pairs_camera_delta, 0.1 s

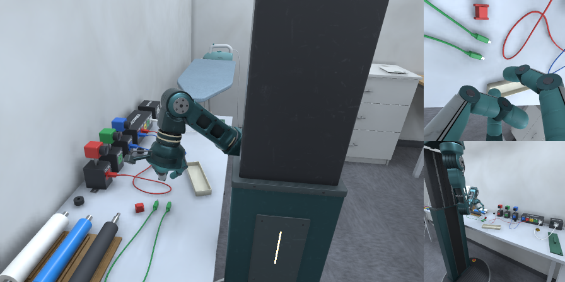R -133 101 833, -16 59 79, 20 -76 61, 32, tips 0 29 107, 19 11 152, -19 11 152. Base. Camera 596, 4 -89 -45

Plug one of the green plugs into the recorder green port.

position x=+0 y=+10 z=+5 rotation rx=+0.6 ry=+0.7 rz=-1.3 grip=+1 thumb thumb_x=+0 thumb_y=+0 thumb_z=+0 index index_x=+0 index_y=+0 index_z=-1 middle middle_x=+0 middle_y=+0 middle_z=-1 | base forward=+0 left=+0 turn_left=+0.0
